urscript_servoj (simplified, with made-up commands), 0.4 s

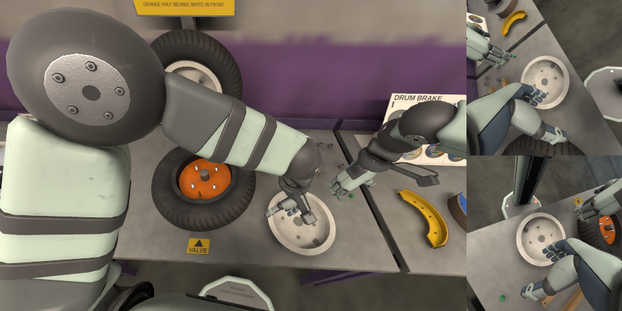R joints 147 38 34 110 57 -39 -138, 426 -286 198, 17 -48 -86, -29 81 -51, 70, tips 13 -2 104, 17 81 105, 3 81 105, -11 81 102. L joints 148 -12 56 106 24 -36 -24, 330 -80 192, -25 44 -86, -42 76 50, 70, tips 12 2 105, 18 -81 105, 4 -81 105, -10 -81 102. Torso joints 768. Base. Camera 131 9 637, 64 11 -76, 16 -99 0
right: servoj([2.5622, 0.6670, 0.5878, 1.9215, 1.0019, -0.6738, -2.4118])
right: rq_move(33)
right: set_thumb([0.013, -0.002, 0.104])
right: set_index([0.017, 0.081, 0.105])
right: set_middle([0.003, 0.081, 0.105])
right: set_ring([-0.011, 0.081, 0.102])
left: servoj([2.5772, -0.2045, 0.9783, 1.8467, 0.4221, -0.6328, -0.4187])
left: rq_move(33)
left: set_thumb([0.012, 0.002, 0.105])
left: set_index([0.018, -0.081, 0.105])
left: set_middle([0.004, -0.081, 0.105])
left: set_ring([-0.010, -0.081, 0.102])
set_torso([0.768])
set_base([0.000, 0.000, 0.0000])

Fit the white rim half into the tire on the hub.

right: servoj([2.5402, 0.6760, 0.5791, 1.9262, 0.9856, -0.6478, -2.4113])
right: rq_move(32)
left: servoj([2.5549, -0.2260, 0.9696, 1.8378, 0.4196, -0.6122, -0.4165])
left: rq_move(32)
left: set_thumb([0.013, 0.002, 0.105])
left: set_index([0.017, -0.081, 0.105])
left: set_ring([-0.011, -0.081, 0.102])
set_base([0.000, 0.001, 0.0000])
